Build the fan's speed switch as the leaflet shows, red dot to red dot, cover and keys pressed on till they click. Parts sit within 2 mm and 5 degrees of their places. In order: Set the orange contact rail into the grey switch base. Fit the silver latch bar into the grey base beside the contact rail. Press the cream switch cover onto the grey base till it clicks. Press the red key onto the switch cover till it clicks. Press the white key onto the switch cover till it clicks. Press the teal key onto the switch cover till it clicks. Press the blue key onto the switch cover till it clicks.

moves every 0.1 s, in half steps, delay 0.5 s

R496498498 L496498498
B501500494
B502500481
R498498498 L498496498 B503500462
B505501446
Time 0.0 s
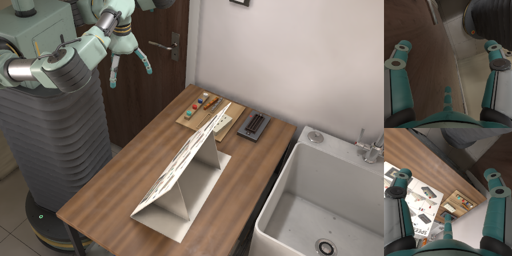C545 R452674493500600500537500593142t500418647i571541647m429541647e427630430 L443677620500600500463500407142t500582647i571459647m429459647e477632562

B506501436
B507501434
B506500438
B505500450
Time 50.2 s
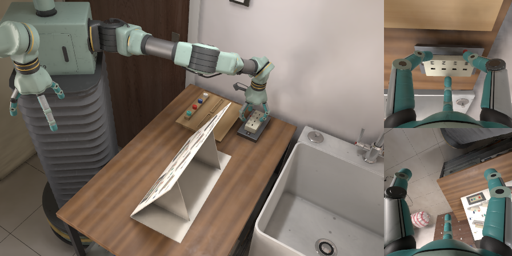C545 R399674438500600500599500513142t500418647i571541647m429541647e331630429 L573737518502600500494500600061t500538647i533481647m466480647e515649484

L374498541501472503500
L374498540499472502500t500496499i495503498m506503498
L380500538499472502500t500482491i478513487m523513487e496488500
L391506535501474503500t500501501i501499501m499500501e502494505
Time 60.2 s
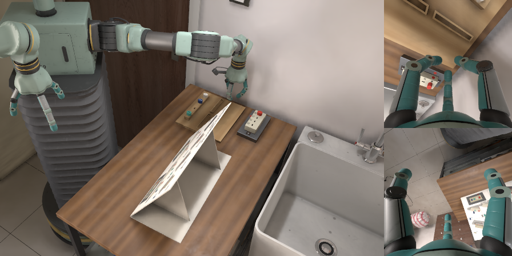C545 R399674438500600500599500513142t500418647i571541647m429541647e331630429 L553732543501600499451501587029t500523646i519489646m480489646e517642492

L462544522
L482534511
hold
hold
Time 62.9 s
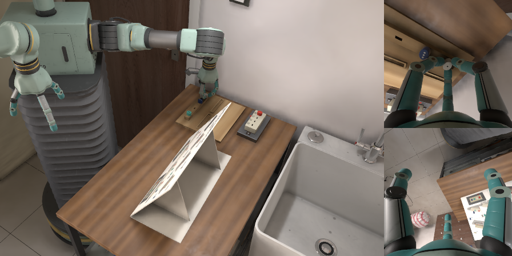C545 R399674438500600500599500513142t500418647i571541647m429541647e331630429 L529745556500600500450500587014t500515646i514492646m487493646e521646500

L497496501
hold
hold
L497488501
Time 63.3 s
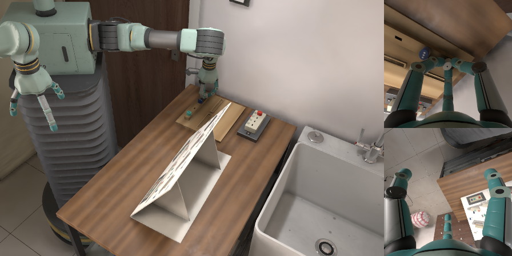C545 R399674438500600500599500513142t500418647i571541647m429541647e331630429 L529745556500600500450500587013t500515646i513492646m487493645e521646500

L497478501
L496472500
L497468501
L497456501i486509492m512505494
L503440499e486470480
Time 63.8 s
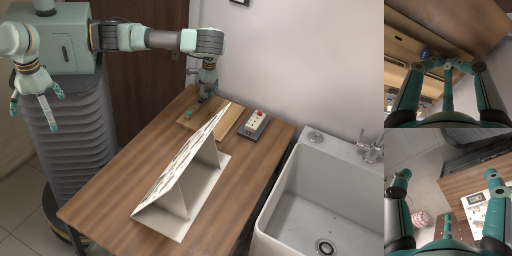C545 R399674438500600500599500513142t500418647i571541647m429541647e331630429 L529744556500600500450500587013t500515646i513492646m487493645e521645500

L525430484e478462469
L550430464
L580450444
L597472430
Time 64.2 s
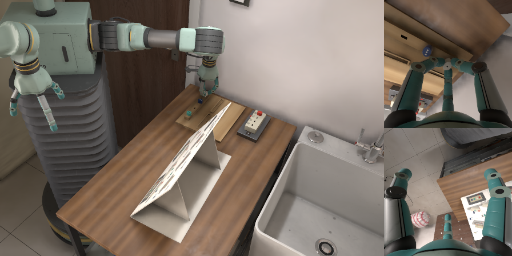C545 R399674438500600500599500513142t500418647i571541647m429541647e331630429 L529739556500600500450500587013t500515646i513492646m488493645e520643498

L607490425
L608496423
L608498423
L606496422t500489494i485509491m513506493
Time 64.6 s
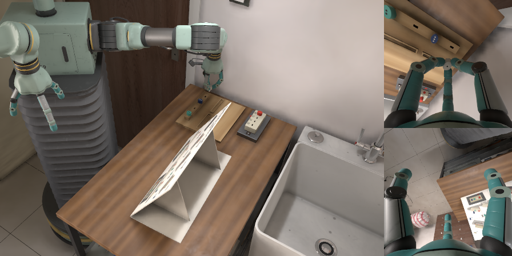C545 R399674438500600500599500513142t500418647i571541647m429541647e331630429 L537728551500600500450500587013t500515646i513493646m488493645e516637492

L608496423t500490495i486509492m512505494
L605498424t500488494i484510490m514506492
L600506428t500489495i485509491m513506493
L588514437497502496500t500488494i483511490m515507492
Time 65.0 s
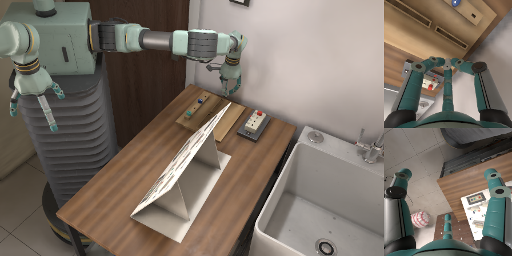C545 R399674438500600500599500513142t500418647i571541647m429541647e331630429 L556728537499600500450499587013t500515646i513493646m488493645e515642487

L564528456t500486493i481512488m517508491
L538536473t500485492i480512487m518509490
L516530488m517508490
Lt500488494i483510489m514507492
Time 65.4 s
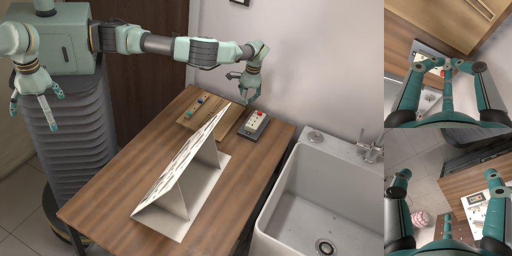C545 R399674438500600500599500513142t500418647i571541647m429541647e331630429 L574728524499600500450499587013t500514646i513493646m488493645e517649489

Lt500490495i486509491m511505494
hold
hold
L500504504498500499500i486509492m512505494
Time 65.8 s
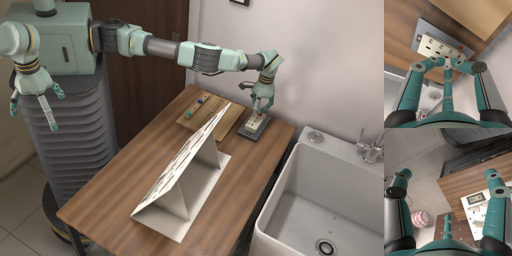C545 R399674438500600500599500513142t500418647i571541647m429541647e331630429 L583734518500600500451500587013t500514646i513493646m488493645e520657493

L499510506497498498500
L499516506
L498516503
hold
hold
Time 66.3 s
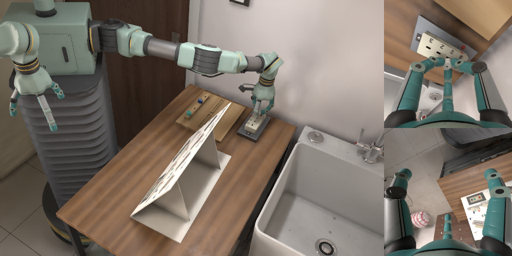C545 R399674438500600500599500513142t500418647i571541647m429541647e330630429 L583734517500600499451501587013t500514646i514492646m488493645e520657493

hold
hold
L497506501
L497512501
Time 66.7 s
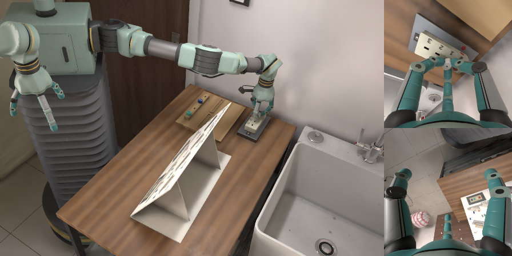C545 R399674438500600500599500513142t500418647i571541647m429541647e331630429 L584738518501600498450502587013t500514646i514492646m488493645e520659494

L496518503
L498518503
L496512503
L497510501t501489495i483510490m514506493
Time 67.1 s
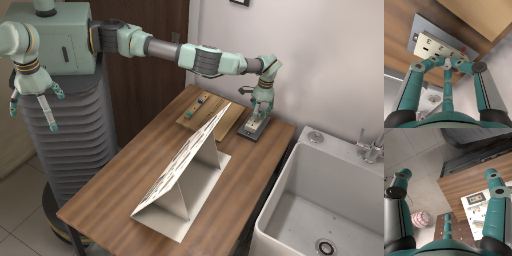C545 R399674438500600500599500513142t500418647i571541647m429541647e331630429 L584738518501600498450502587013t500514646i514492646m488493645e520659494

Lt501488494i481511488m516507491
Lt501487493i480513487m518509489
Li481512488
Lt500490496i485510492m514506493
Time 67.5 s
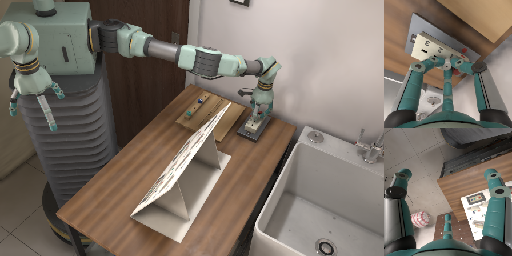C545 R398674438500600500599500513142t500418647i571541647m429541647e331630429 L584740518501600498450502587013t500514645i513492646m488493645e521661495

L497504501t500497499i495503498m505502498
L497498501t500501500i500499500m499500500
Lt500502500i502499500m498499500
Lt500503500i502499500m497498500
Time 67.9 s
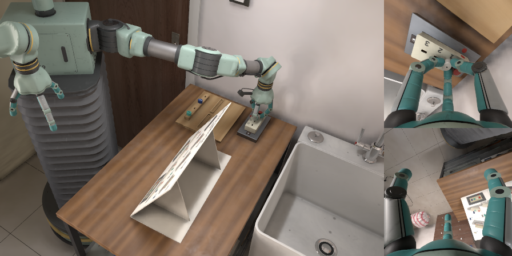C545 R399674438500600500599500513142t500418647i571541647m429541647e331630429 L584740518501600498450502587013t500514645i513492646m488493645e521661495

L497498501t500504500i503498500m497498500
Lt500507501i505497501m495497501
Lt500508502i506497501
L497494501t500508502i506497501m496498501e504496505
L496476503t500507502i505497501
L491458504t500506502i502498501
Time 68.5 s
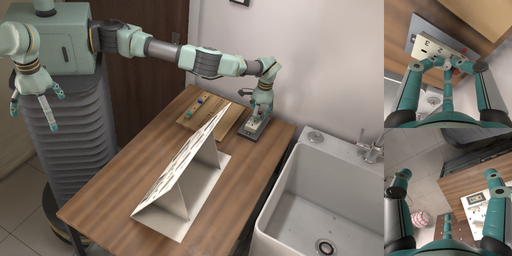C545 R399674438500600500599500513142t500418647i571541647m429541647e331630429 L584740518501600498450502587017t500515645i515491646m486492645e521661495

L459448507t500501500i499500500
L424450508t500497500i498501500
L391466510502500501500
L377480511t500498500
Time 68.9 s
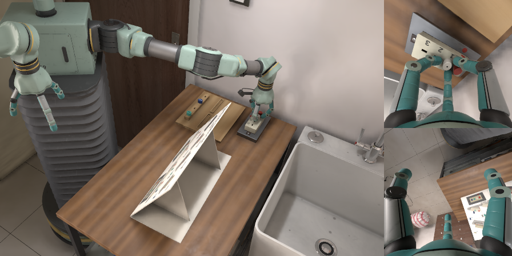C545 R399674438500600500599500513142t500418647i571541647m429541647e331630429 L584740518501600498450502587030t500523646i521488646m481489646e521659495

L369492513i499501500
L370498514e454458447
L370498514
L369498513501500503500
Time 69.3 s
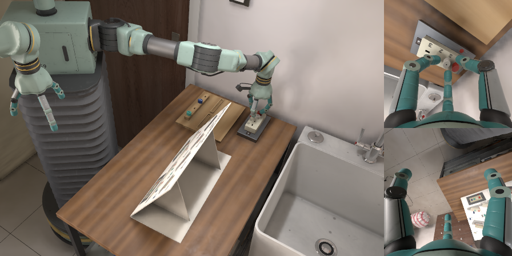C545 R399674438500600500599500513142t500418647i571541647m429541647e330630429 L579734518501600498450503587033t500525647i521487647m480488646e518653490

L369496513
L369496513
L369498513e466476471
L371500513501500503500e470480476
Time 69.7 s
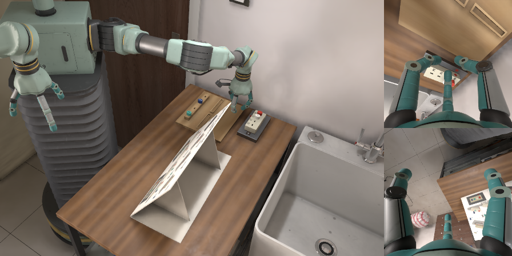C545 R399674438500600500599500513142t500418647i571541647m429541647e331630429 L558731520502600499450502587030t500523647i520488647m480488646e510644478

L383512512e480494479
L402524511e491512483
L433538508502500501500e500530488
L462542506
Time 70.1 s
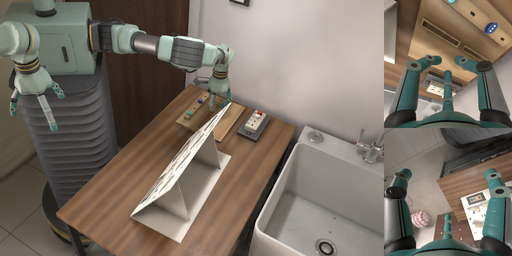C545 R399674438500600500599500513142t500418647i571541647m429541647e331630429 L533731522501600499450502587030t500523647i520489647m480488646e501637470

L484532505
hold
L496502503
hold
